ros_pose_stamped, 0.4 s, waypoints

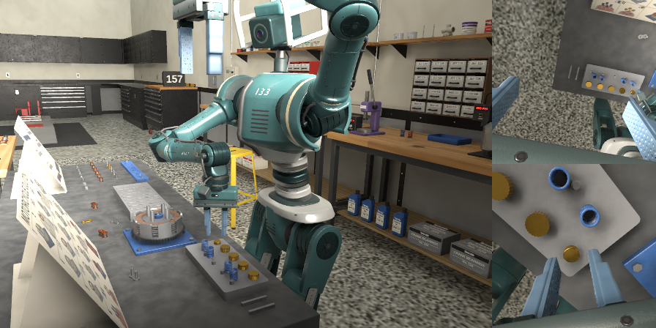R 281 107 939, 0 0 -100, 87 -49 0, 30. L 435 408 1360, 0 0 -100, 0 -100 0, 110. Base. Camera 655 997 1355, -45 -86 -23, -89 46 1
right_pose: {position: {x: 0.2811, y: 0.1065, z: 0.9390}, orientation: {x: -0.862, y: -0.506, z: -0.003, w: 0.001}}
right_gripper: {position: 0.0303}
left_pose: {position: {x: 0.4347, y: 0.4079, z: 1.3605}, orientation: {x: -1.000, y: 0.000, z: 0.000, w: 0.000}}
left_gripper: {position: 0.1100}
base: {forward: 0.0000, left: 0.0000, turn_left: 0.000}

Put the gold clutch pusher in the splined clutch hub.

right_pose: {position: {x: 0.2781, y: 0.1082, z: 0.9160}, orientation: {x: -0.862, y: -0.506, z: -0.003, w: 0.000}}
base: {forward: -0.0001, left: 0.0000, turn_left: 0.000}
